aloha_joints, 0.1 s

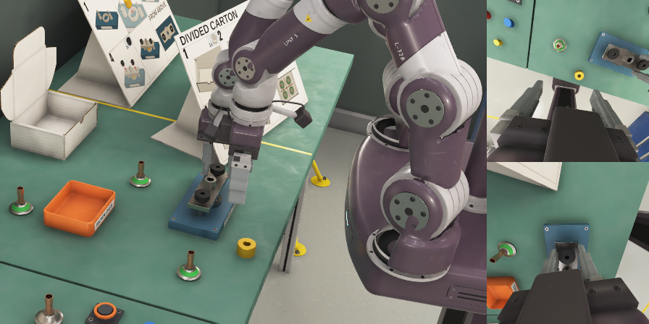R joints -3 25 26 108 0 22 91, 402 -173 68, -1 0 -100, -100 -4 1, 39. L joints -28 7 18 115 0 40 28, 341 43 190, 0 1 -100, 0 -100 -1, 94. Torso joints 710. Base. Camera 276 1213 948, 5 -85 -52, -98 -13 12
[-0.484, 0.116, 0.316, 2.014, -0.008, 0.698, 0.489, 1.00, -0.048, 0.430, 0.450, 1.886, -0.002, 0.381, 1.585, 0.42, 0.710, 0.000, 0.000, 0.000]

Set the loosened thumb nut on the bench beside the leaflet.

[-0.484, 0.116, 0.316, 2.015, -0.008, 0.698, 0.489, 1.00, -0.053, 0.425, 0.456, 1.886, -0.023, 0.377, 2.089, 0.42, 0.710, 0.000, 0.000, 0.000]
